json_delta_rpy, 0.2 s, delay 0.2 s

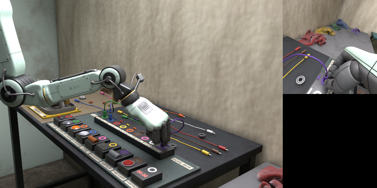R 210 -557 67, 35 -12 -93, -37 -93 -1, 0, tips 18 43 148, 22 69 151, 8 54 76, -13 51 68. Base. Camera -654 -830 476, 89 36 -27, 38 -93 2

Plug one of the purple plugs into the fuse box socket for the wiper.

{"arm": {"position": {"x": -0.1, "y": -0.1, "z": 0.7}, "rotation": {"roll": -0.1, "pitch": 0.4, "yaw": -0.1}, "grip": 0.09, "thumb": {"thumb_x": 0.5, "thumb_y": -2.9, "thumb_z": 0.0}, "index": {"index_x": -0.6, "index_y": 4.9, "index_z": -1.0}, "middle": {"middle_x": 0.0, "middle_y": -0.5, "middle_z": 6.2}, "ring": {"ring_x": 0.0, "ring_y": -2.5, "ring_z": 6.7}}}
